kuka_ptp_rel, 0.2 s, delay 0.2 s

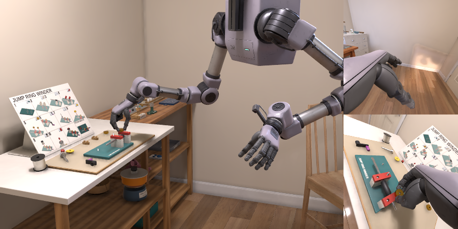R joints 3 18 101 12 -66 11, 501 -379 92, 0 1 -100, 99 -12 0, 15, tips 12 30 124, 22 61 125, 5 61 125, -12 43 56, -28 40 51. L joints -58 14 126 -68 -41 147, 243 364 164, 72 -6 -69, -24 -95 -18, 96, tips 15 12 123, 26 -105 124, 5 -106 125, -16 -106 122, -40 -102 103. Torso joints 622. Base. Camera 855 1495 619, -30 -92 -24, -95 31 -2

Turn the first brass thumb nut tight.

R: PTP_REL {A1 -0.19, A2 -0.20, A3 0.13, A4 -0.57, A5 0.21, A6 0.07}
R: GRIP(0.3)
R: SET_thumb({thumb_x 1.5, thumb_y 0.0, thumb_z -0.1})
R: SET_middle({middle_x 0.0, middle_y 0.2, middle_z -0.9})
L: PTP_REL {A1 -0.01, A2 0.06, A3 0.01, A4 0.02, A5 -0.03, A6 0.03}
